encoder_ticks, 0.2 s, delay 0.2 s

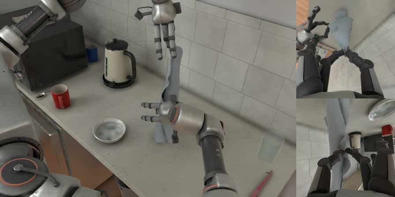R joints 79 50 -84 105 -77 35 65, 567 -59 234, 31 78 -54, -93 36 -1, 0, tips 0 -9 146, 23 83 143, 0 7 148, -23 77 145. L joints 118 13 -94 58 -69 91 90, 631 19 439, 20 -17 -96, 73 68 3, 0, tips 0 8 145, 23 -78 145, 0 -8 147, -23 -77 145. Torso joints 753. Base. Camera 108 -647 857, 43 66 -61, 84 -54 1
2948,2621,1094,3247,1170,2444,2788,0,0,-9,146,23,83,143,0,7,148,-23,77,145,3393,2197,973,2713,1261,3079,3070,0,0,8,145,23,-78,145,0,-8,147,-23,-77,145,753,0,0,2048

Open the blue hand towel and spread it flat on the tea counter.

2994,2634,1114,3192,1191,2527,2724,0,0,26,122,23,82,144,0,-42,106,-23,78,145,3408,2208,958,2736,1224,3044,3151,0,0,-25,122,23,-78,146,0,39,108,-23,-78,145,753,0,0,2048
